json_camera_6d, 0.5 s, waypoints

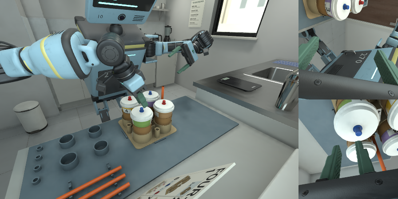R -26 9 486, 36 68 64, -54 -41 74, 25. L 139 -191 710, -77 63 -5, -53 -69 -49, 97. Base. Camera 446, 1 -88 -48
{"right": {"position": [-0.026, 0.009, 0.486], "rotation": [-0.765, 0.605, -0.221, -0.537, -0.409, 0.738], "gripper": 0.025}, "left": {"position": [0.139, -0.191, 0.710], "rotation": [0.344, 0.350, -0.871, -0.533, -0.691, -0.488], "gripper": 0.097}, "base": [0.000, 0.000, 0.000]}

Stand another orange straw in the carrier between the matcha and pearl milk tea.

{"right": {"position": [-0.069, 0.129, 0.437], "rotation": [-0.835, 0.124, -0.537, -0.535, -0.412, 0.737], "gripper": 0.025}, "left": {"position": [0.139, -0.191, 0.710], "rotation": [0.344, 0.350, -0.872, -0.533, -0.691, -0.488], "gripper": 0.097}, "base": [0.000, 0.000, 0.000]}
